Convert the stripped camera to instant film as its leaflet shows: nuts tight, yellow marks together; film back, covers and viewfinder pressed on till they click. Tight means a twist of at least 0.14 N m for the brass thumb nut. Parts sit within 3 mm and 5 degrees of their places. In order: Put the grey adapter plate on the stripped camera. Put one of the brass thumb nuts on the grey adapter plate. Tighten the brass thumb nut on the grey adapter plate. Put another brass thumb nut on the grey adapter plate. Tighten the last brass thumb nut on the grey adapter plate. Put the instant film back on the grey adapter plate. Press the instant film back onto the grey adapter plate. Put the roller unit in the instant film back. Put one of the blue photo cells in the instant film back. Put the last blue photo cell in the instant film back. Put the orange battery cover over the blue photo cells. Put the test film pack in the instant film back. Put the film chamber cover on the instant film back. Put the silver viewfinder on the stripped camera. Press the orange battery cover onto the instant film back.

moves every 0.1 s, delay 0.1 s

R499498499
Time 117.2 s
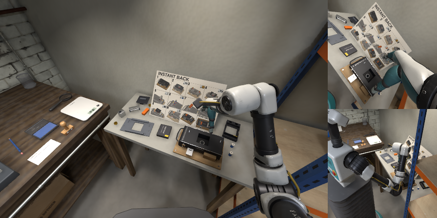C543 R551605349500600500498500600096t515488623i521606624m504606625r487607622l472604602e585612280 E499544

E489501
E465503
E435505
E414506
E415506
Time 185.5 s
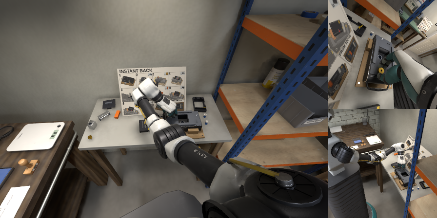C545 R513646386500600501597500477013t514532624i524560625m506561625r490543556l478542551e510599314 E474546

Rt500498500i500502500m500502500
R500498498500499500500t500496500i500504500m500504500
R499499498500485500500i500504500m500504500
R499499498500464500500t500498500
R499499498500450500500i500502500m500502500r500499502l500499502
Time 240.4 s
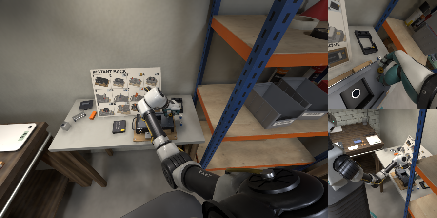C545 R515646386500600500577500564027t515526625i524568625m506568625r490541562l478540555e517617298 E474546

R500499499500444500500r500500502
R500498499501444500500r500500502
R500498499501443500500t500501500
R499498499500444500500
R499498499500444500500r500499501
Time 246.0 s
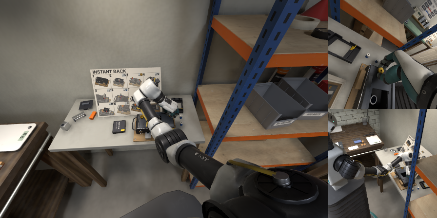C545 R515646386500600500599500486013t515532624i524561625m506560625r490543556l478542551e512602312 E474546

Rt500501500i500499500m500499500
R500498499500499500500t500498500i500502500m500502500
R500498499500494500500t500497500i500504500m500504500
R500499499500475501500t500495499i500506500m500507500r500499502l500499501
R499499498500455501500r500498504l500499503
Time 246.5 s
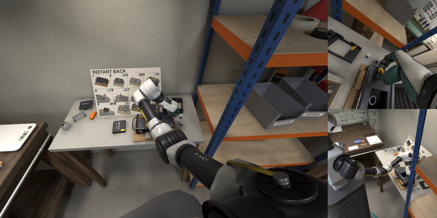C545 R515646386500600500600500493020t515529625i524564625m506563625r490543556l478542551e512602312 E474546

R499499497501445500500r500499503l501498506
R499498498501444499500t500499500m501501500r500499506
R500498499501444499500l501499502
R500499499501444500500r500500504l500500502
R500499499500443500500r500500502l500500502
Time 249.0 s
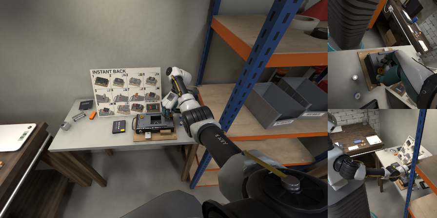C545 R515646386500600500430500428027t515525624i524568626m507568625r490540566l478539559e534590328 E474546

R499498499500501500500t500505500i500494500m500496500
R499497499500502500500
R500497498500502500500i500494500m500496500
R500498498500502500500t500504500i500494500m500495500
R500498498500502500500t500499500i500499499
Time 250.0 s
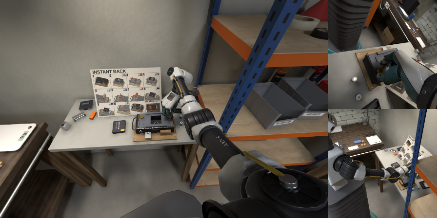C545 R514646386500600500424500435015t514531624i524561626m506561625r490540565l479539559e536592327 E474546

R501499498500538500500t502512497i498490497m500495498r500500497
R500498498500545500500t503513496m500494498r500500497l500500498
R500498498500550500500t504515495i498488496m500493497l500500498
R499499498500554501500r500500497l500500498
R499499498501555501500l500501498
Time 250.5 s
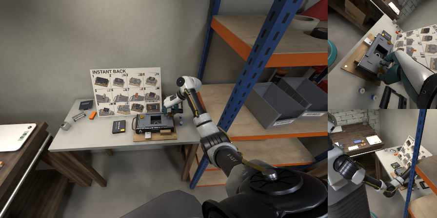C545 R515646386501600500400501506013t513532624i525560626m506561625r490540561l479540555e552609313 E474546

R499498498501557500500r500501497l500501498
R499498498500556500500
R499498499500556500500r500501498l500501498
R499498499501556500500
R499498498501557499500
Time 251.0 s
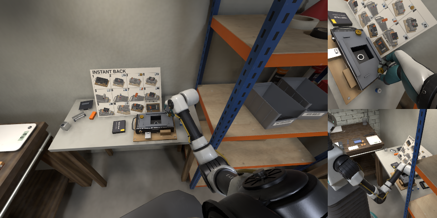C545 R514646386499600499451501587013t514532624i525559626m506560625r490541557l478542552e550622295 E474546

R500498499500556499500r500501499
R500498499500556499500
R499498498500557499500
R499498498500557499500
R499498499500555499500
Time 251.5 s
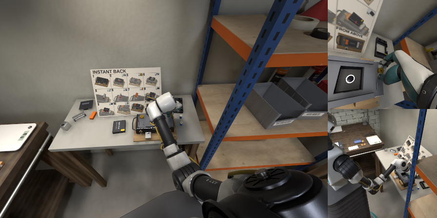C545 R515646386499600500548501588013t514532624i525559626m506560625r490542556l478542551e526623291 E474546

R499498499499555499500
R499498499499555499500
R499498499500556500500i497489496m500494498r499501499
R499498498500553500500
R500497498500534500500
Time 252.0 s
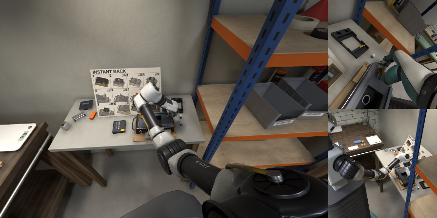C545 R515646386500600500600500507013t514532624i525559626m506560625r490542556l478542551e513609306 E474546

hold
R500497498500502500500
hold
hold
R499498498500501500500t503512497i497491497m500496499
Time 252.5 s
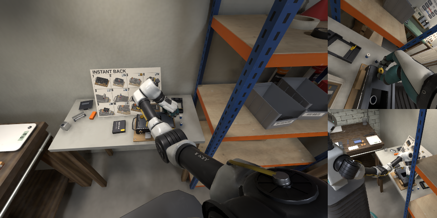C545 R515646386500600500599500487013t514532624i525559626m506560625r489543556l478542551e512602312 E474546

Rt501504499i499497499m500499499
R499498498500499500500t500499500i500501500m500501500
R499498498500494500500t500497500i501503500m500503500
R499499499500475500500t500495500i500505500m500505500
R500499499500455500500t500494500i500508499m500507500r500498504l501498503
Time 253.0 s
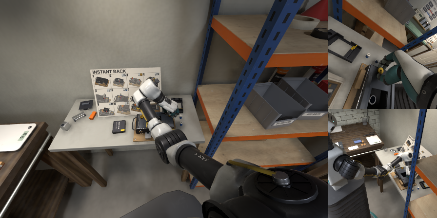C545 R515646386500600500600500493018t514529624i525562626m506562625r489543556l478542551e512603312 E474546

R500499498501445500500t501497500i499506499m500506500r500499504l500499503
R500498498501444500500i499503500m500503500r501498507l501498505
R500498498500444500500t501501500m501500500l500499502
R500498499500444500500m500499500r500500504l500500502
R500499499501444500500i500499500r500500502l500500502
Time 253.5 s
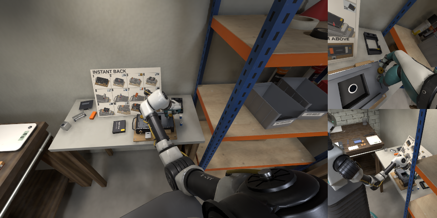C545 R515646386500600499562501578028t515526624i524568626m506568625r490540563l478540556e520619295 E474546

R500499499501443500500r500500502
R500498499501443500500r500500502
R500498499500443500500l500500502
R500498499500445500500r500500501
R499498499500445501500l501500501
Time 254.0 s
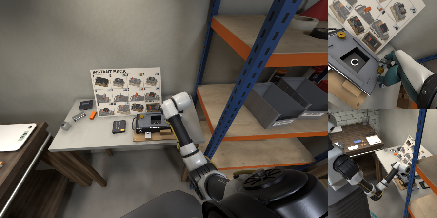C545 R515646386501600500466500594027t515526624i524568626m506568625r490541566l478540558e541625291 E474546

R499498499499444501500
R500498499499445501500l501499501
R500498500499443501500
R500498500499444501500
R499497500499445501500
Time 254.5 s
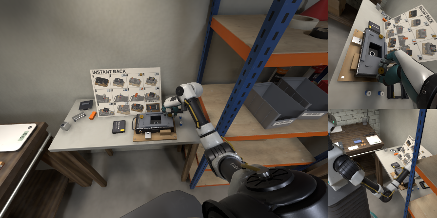C545 R514646386501600501402501522027t515526624i524568626m506568625r490540566l479539560e555615306 E474546

R499497499499447500500
R499497499499453500500
R500497498499461500500
R500497498500466500500
R500497498500471500500
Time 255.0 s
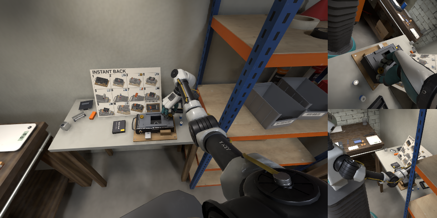C545 R515646386500600500418500443027t515526624i524568626m506568625r490540566l479539560e541598324 E474546

R499497498500484499500
R499497497500495499500
R500498497
hold
hold
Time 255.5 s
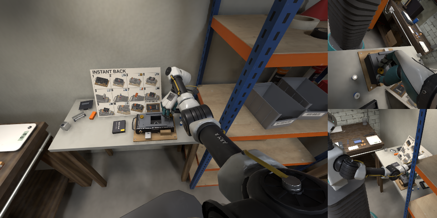C545 R515646386500600500432500427027t515526624i524568626m506568625r490540566l479539560e533589329 E474546

R499497499500501500500t500504500i500494500m500495500
R499497499500502500500
Rt500504500i500494500m500495500
R500498497501502500500t500504500i500496500m500495500
R500498498501502500500i500499499m500495500
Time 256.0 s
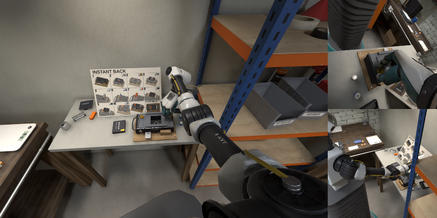C545 R514646386500600500430500428018t515530624i524563626m506563625r490540566l479539560e534589329 E474546

R500499498500503500500t500499500m500495500
Rt501505499i499495499m500498499l500500499
R501499498500504500500t501511497i498492498m500496497r500500497l500500497
R501498499500516500500t502514496i498491498m500495497l501500497
R501498498500530500500t502515495i498491497m500494497r500500497
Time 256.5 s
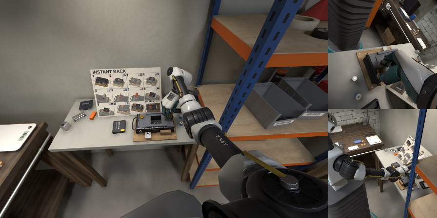C545 R515646386500600500425500433015t515531624i524561626m506561625r490540565l479539558e535591328 E474546

R501498498500537500500t503516495i498490497m500493497r500500497l501501497
R500498498500543500500t503515495r500500497
R500498498500550500500r500500497
R500498497501554500500r500500497l500500498
R499498497501556500500
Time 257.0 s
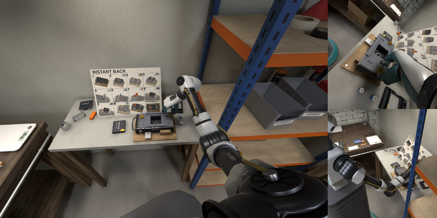C545 R515646386501600499400501503014t514532624i524561626m506561625r490540560l479540555e551608314 E474546

R499498497501556501500r500501497l500500498
R499498498501556501500
R499498498500556500500
R499498498500557500500t504514496r499501499l500501499
R499498499501557500500
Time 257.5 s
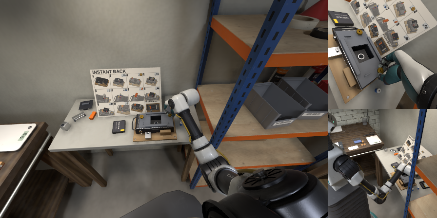C545 R515646386500600499448501586014t514532624i524561626m506561625r491541557l479540552e551622296 E474546

R499498499501557499500
R499498499500556499500t504515495r500501499l500501499
R499498499500556499500
R498498499500557499500
R498498499500557499500
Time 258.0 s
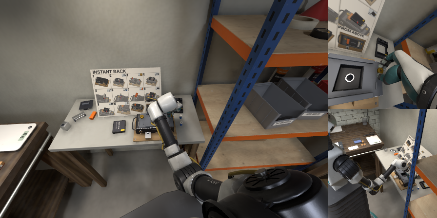C545 R515646386499600500546501589014t515532624i524561626m506560625r490542556l478542551e527624290 E474546

R498498499500556499500
R499498499499556499500
R499498499499556499500
R499498499500554499500
R499497499500537499500
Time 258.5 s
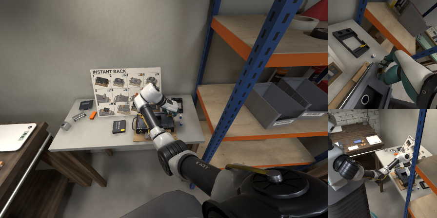C545 R515646386500600500600500509014t515531624i524560626m506560625r490542556l478542551e514610305 E474546

hold
hold
hold
R500498498500501500500t502509498i499495499m500496499
R500498499500502500500t500501500i500499500m500499500
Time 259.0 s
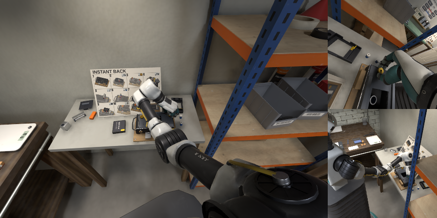C545 R515646386500600500599500487014t515532624i524560626m506560625r490542556l478542551e512602312 E474546

R500498499500500500500t500498500i500502500m500502500
R499498499500494500500t500496500i500504500m500504500
R499499499500475500500t500496500i500505500m500505500
R499499498500455500500t500497500
R500499497500446500500t500499500i500504500m500503500r500499501l500499501
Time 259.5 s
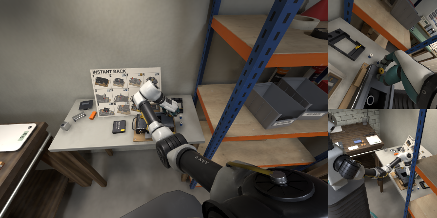C545 R515646386500600500600500510023t514527624i524565626m506565625r490542556l478542551e512605309 E474546

R500498497500444500500r500497503
R500498498501444500500r500499506l500498505
R500498499501443500500r500499505l501499504
R500498499501443500500l501498504
R500498499500443499500r500500502l501499504
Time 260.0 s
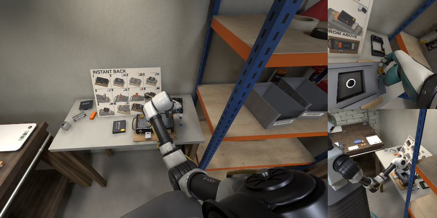C545 R515646386500600500545500589026t514526624i524568626m506567625r490540562l478540555e523622292 E474546

R500499499500444500500t501500500r500500502l500500504
R499499499500445501500r500500502
R499498499500445501500r500500502
R499498499500446501500r500500502
R499498499500446501500
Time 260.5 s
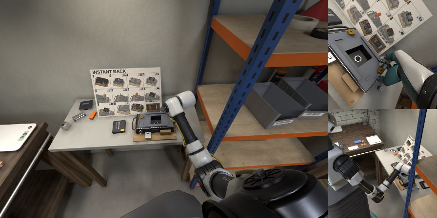C545 R515646386501600500449500586026t515526624i524568626m506567625r490540565l478539560e546624293 E474546

R500498499499444500500
R500498499499444500500
R500498500499443501500
R500498500499445501500
R500497500499446500500
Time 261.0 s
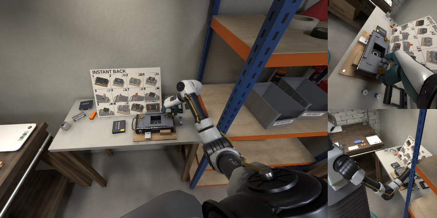C545 R515646386501600501400501503026t515526624i524568626m506567625r490540566l478539560e554612310 E474546

R499497499499453500500
R499497498499461500500
R499497497499466500500
R499497497500470500500
R499497498500481500500
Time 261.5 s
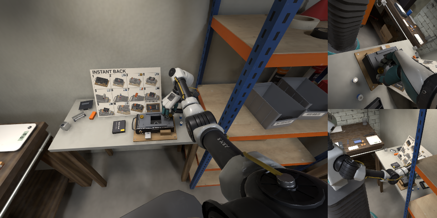C545 R515646386500600500425500434026t515526624i524568626m506567625r490540566l478539560e538594326 E474546

hold
hold
hold
hold
R500498497500501499500t500504500i500493499m500495500
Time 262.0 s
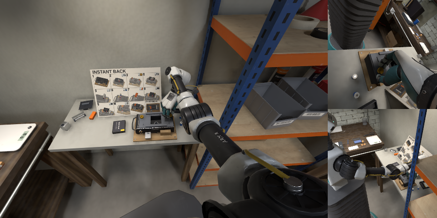C545 R515646386500600500433500426026t515526624i524568626m506567625r490540566l478539560e533587329 E474546

R500498497500502500500
R500498498500502500500t500504500i500494500m500495500
R500498498500502500500t500504500i500495500m500495500
R499497498501502500500i500501500m500499500
R500498498501502500500t500502499i499498499m500498499
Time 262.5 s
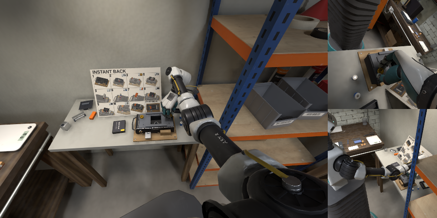C545 R515646386500600500431500428017t515530624i524561626m507562626r490540566l478539560e533589329 E474546

R500498498500502500500t501509497i499495498m500496497r500500499l501500498
R500498498500505500500t501511496i499492498m499494497r500500497
R500498499500516500500t501511497i499493498l501500497
R500498499500528500500r500500497
R500498498500536500500t501511497m500494498r500500497l500500498
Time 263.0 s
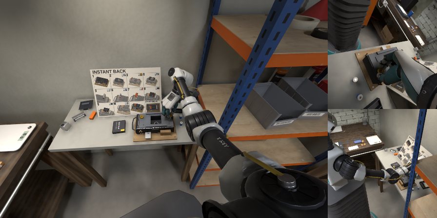C545 R515646386500600500420500440014t515532624i524561625m506561625r490540563l479539557e537593326 E474546

R500498498501543500500t501512497i498492498r500500497l500500498
R500498498501549500500t502515495i498491497m500492497r500500497l500500498
R500498498500553501500r500500497l500501498
R499498498500556501500l500501498
R499498498501556500500r500501498l500501498
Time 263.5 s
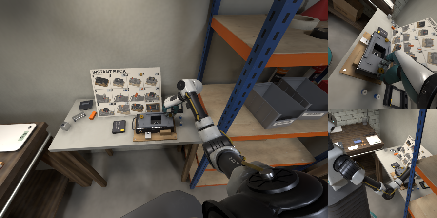C545 R515646386500600499402501520014t515532624i524560625m506562625r490540559l479540554e554611310 E474546

R499498499501557500500
R499498499501557500500
R500498499501556500500r499501499l500501498
R500498499500556500500
R500498499500557499500
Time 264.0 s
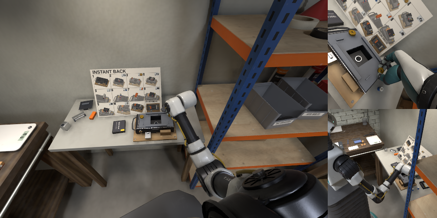C545 R514646386499600500464500593014t515532624i524561625m506561625r490541557l478541551e547624293 E474546

R500498499500557498500t501514496r500502499
R500498498500557498500
R500498498500557499500
R500498499500556499500
R500498499500556499500
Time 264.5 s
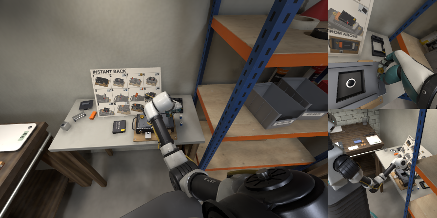C545 R515646386499600500561501579014t516532624i524561625m506561625r490543556l478542551e524622291 E474546

R500498498500555499500
R499498498499556500500
R500498499499555500500
R500497498500538499500
R500497497500516499500
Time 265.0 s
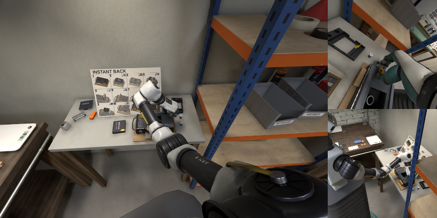C545 R515646386500600500600500493014t515531624i524560625m506560625r490543556l478542551e513606309 E474546

Rt500514496i499493498m500495498
Rt500515495
Rt500513496
Rt500506498i499497499m500498499
R500498498500501500500t500499500i500501500m500501500
R500498498500500501500t500497500i500503500m500503500
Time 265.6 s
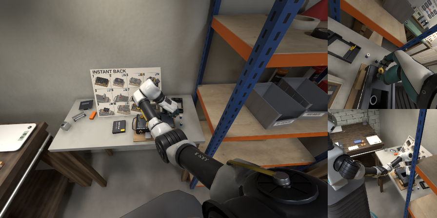C545 R515646386501600500599499486015t516531624i524560625m506560625r490543556l478542551e512602312 E474546

R500498499500496501500t500496500i500505500m500505500
R499499499500480500500t499495500i499506500m500506500r500499504l500499503
R499499499501461500500t499497500
R499499498501451500500t499499500r500498507l501498506
R500498498501448500500l500499503
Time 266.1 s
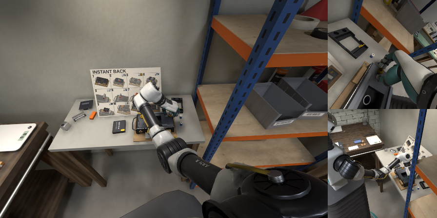C545 R515646386500600500597500522027t515525624i524567626m506567625r490542559l478541553e513608306 E474546

R500498498500448499500r500500503
R500499499500449499500r500500502l500500502
R500499499501448500500r500500502
R500498499501448500500
R500498498500448500500r500500502l501500502
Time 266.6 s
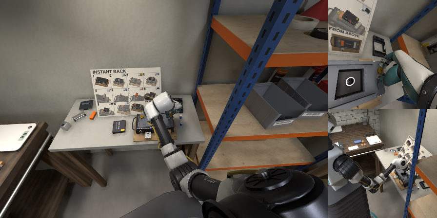C545 R515646386500600500540500592027t515526624i524568626m506567625r490541565l478540558e524622291 E474546

R499498499500448500500r500499501
R499498499500448501500
R500498499500448501500
R500499499500448500500
R500498499499449501500
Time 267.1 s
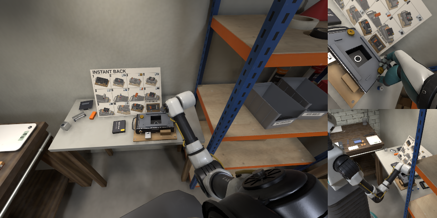C545 R515646386501600501450500586027t515526624i524568626m506567625r490540566l479539559e546624293 E474546

R499498499499448501500
R500498499499448501500
R500498499499448500500
R500497500499448500500
R499497500499449501500
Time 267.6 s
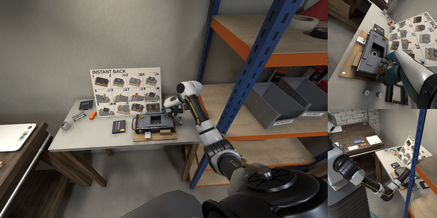C545 R515646386501600501401501511027t515526624i523568626m506567625r490540566l479539559e555613308 E474546

R499497499499450501500
R499498498500456500500
R499497498500464500500
R500497498500469499500
R500497498500474499500
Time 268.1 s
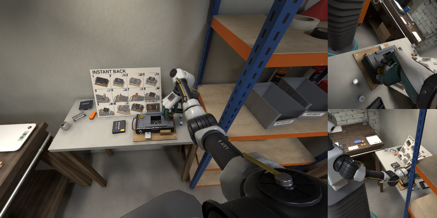C545 R515646386500600500422500438027t515526624i523568626m506567625r490540566l479539559e539596325 E474546

R500498498500484499500
R500498498
hold
R500497498
Rt500505500i500494500m500496500
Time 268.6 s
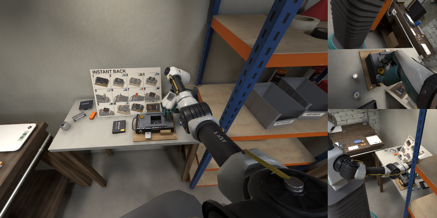C545 R515646386500600500435500424027t515526624i523568626m506567625r490540566l479539559e532587330 E474546

R499497498500501500500
R499498498500502500500i500494500m500496500
R500498498500503500500t500504500i500494500m500496500
Rt500499500i500499500m500496500
R500498498500502500500m500498500
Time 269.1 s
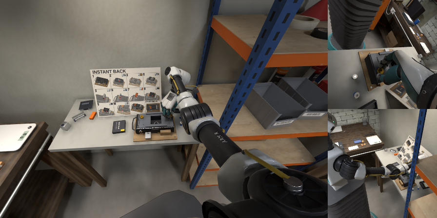C545 R515646386500600500433500426017t515530625i524562626m506563625r490540566l479539559e533587329 E474546

R500498498500502500500t501506498i499495498m500498499
R500498498501502500500t501512497i499492498m500496498r500500497l500500498
R500498498501506500500t501511497i499493498
R500498499500518500500t501511497i499493498m500495498r500500497l501500497
R500498498500529500500r500500497
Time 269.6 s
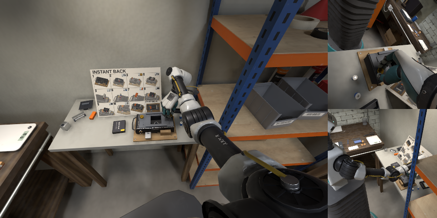C545 R515646386500600500427500431015t515531624i524561626m506562625r490540564l479540557e534590328 E474546

R500498498500534500500t502512497i499492497r500500497l501501498
R500498498501541501500t503513496i498491497m499494497r500500497l500500498
R500498498501549501500t504515496i498491497m499493497r500500497l500500498
R500498498500554501500l500500498
R500498498500556501500r500501497l500501498
